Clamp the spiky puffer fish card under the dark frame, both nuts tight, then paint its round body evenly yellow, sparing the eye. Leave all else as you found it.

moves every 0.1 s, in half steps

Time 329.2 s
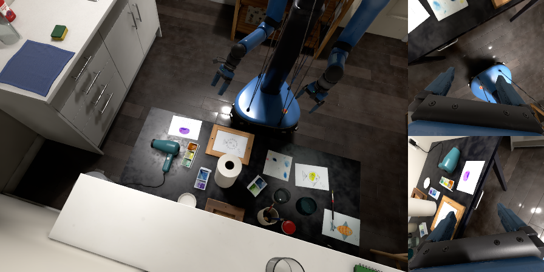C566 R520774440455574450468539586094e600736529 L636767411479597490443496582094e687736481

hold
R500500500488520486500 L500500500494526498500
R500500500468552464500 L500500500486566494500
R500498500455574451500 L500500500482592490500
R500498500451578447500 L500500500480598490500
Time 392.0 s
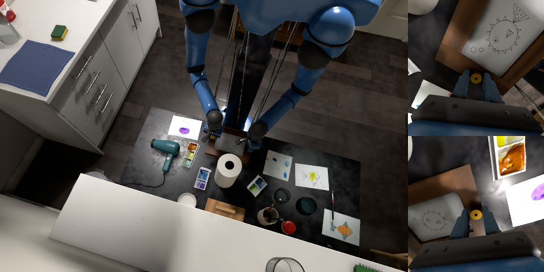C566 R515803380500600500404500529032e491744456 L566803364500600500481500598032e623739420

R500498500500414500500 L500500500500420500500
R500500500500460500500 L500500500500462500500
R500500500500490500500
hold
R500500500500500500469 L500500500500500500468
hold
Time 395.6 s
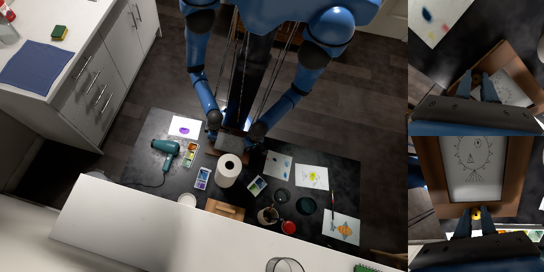C566 R515803380500600500475500403024e491744456 L566803364500600500402500478024e623738420

R500500500500610500500 L500500502502610500500
R500500500500610500500 L500500502500612500500
R500500500500586500500 L500500502500586500500
R500500500500542500500 L500500502500542500500
hold
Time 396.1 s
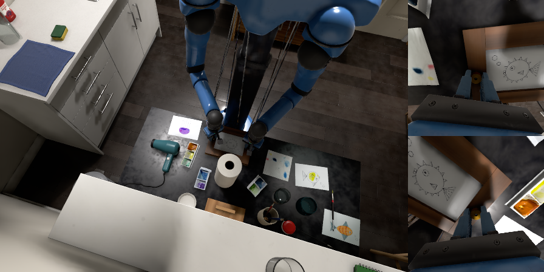C566 R515803380500600500413500451024e491744456 L566803364500600500417500555024e623738420

hold
R500500500500500500510 L500500500500498500510
R500500500500500500508 L500500500500498500508
hold
hold
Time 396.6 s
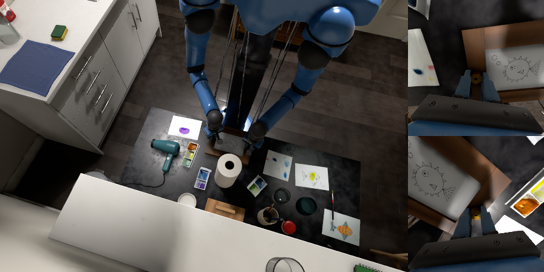C566 R515803380500600500413500451024e491744456 L566803364500600500417500556033e623738420

hold
L500500500
R500500500500492500500 L500500500500492500500
R500500500500456500500 L500500502500456500500
R500500500500416500500 L500500500500416500500
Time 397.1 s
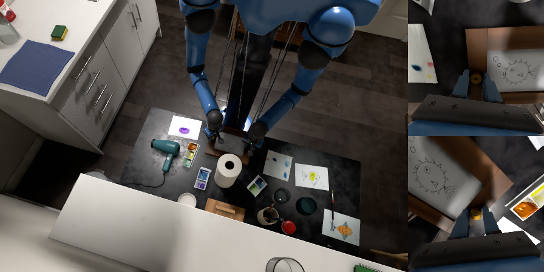C566 R515803380500600500417500445032e491744456 L566803364500600500413500549032e623738420

R500500500500398500500 L500500500500398500500
R500500500500394500500 L500498500500394500500
R500500500500394500500 L500498500500394500500
R500498500500394500500 L500500500500394500500
R500498500500394500500 L500500500500394500500
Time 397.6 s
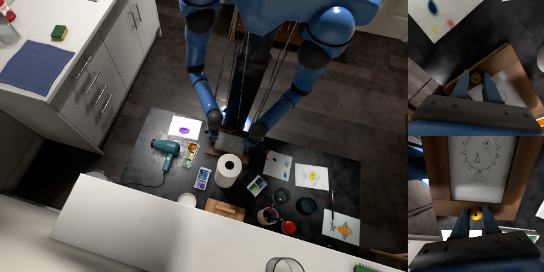C566 R515803379500600500508500400032e491744456 L566803364500600500415500448032e623739420

R500500502500392500500 L500500500500394500500
R500500500500392500500 L500500500500394500500
R500500500500394500500 L500500500500394500500
R500500500500394500500 L500498500500394500500
R500500500500394500500 L500498500500394500500
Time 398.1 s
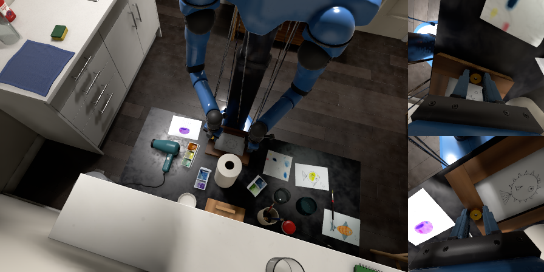C566 R515803380500600500589500454032e491743456 L566803364500600500499500400032e623739420

R500498500500394500500 L500500500500394500500
R500498500500394502500 L500500500500394500500
R500500500500394502500 L500500500500394502500
R500500500500394500500 L500500500500394502500
R500500500500394500500 L500500502500394500500
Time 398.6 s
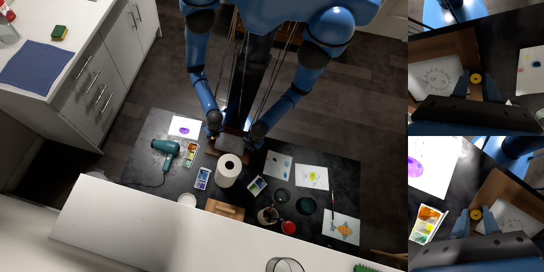C566 R515803380500600500586500551032e491744456 L566803364499600500584501445032e623738420

R500500500500394500500 L500498500500394500500
R500500500500394500500 L500498500500394500500
R500498500500394500500 L500500500500394500500
R500498500500394500500 L500500500500392500500
R500500500500394500500 L500500500500394500500
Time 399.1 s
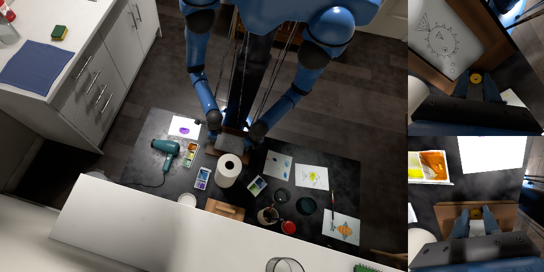C566 R515803380500600500503500600032e491744456 L566803364500600500591500542032e623738420

R500500500500394500500 L500500500500394500500
R500500500500394500500 L500500500500394500500
R500498500500394500500 L500498500500394500500
R500498500500394500500 L500498500500394500500
R500500500498392500500 L500500500500394500500
